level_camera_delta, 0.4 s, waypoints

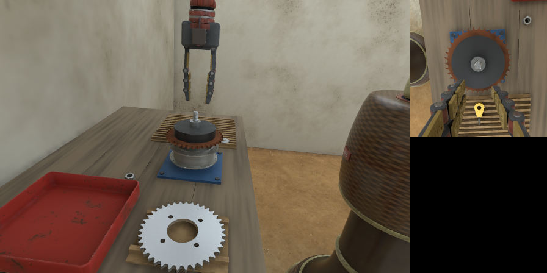R -9 151 636, 0 100 0, -100 0 10, 43. Camera 356, 2 40 92, 100 -6 0

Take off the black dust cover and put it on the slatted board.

R495538460499500499501
